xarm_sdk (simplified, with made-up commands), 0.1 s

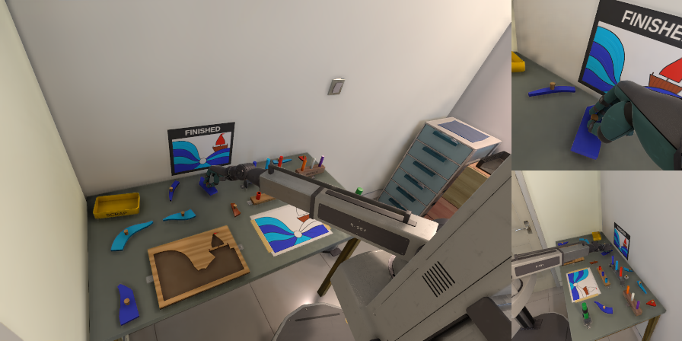R 657 566 51, 4 42 -91, 87 44 24, 7, tips 15 36 122, 23 59 122, 6 57 123, -8 29 72, -17 31 64. Base. Camera -215 612 851, 75 -22 -62, -18 -97 14
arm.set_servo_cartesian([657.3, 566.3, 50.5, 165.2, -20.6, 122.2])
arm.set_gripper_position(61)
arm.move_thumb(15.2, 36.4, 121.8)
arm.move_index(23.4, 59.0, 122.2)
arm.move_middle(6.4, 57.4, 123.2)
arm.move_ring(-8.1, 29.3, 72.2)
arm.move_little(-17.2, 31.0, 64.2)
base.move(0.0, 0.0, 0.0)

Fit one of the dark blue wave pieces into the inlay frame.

arm.set_servo_cartesian([657.1, 565.9, 60.8, 165.2, -20.6, 122.3])
arm.set_gripper_position(0)
arm.move_thumb(15.2, 41.6, 120.0)
arm.move_index(23.9, 57.8, 121.8)
arm.move_middle(6.0, 53.9, 122.2)
arm.move_ring(-8.3, 29.3, 71.4)
arm.move_little(-16.7, 31.4, 64.6)
base.move(0.1, -0.1, 0.0)
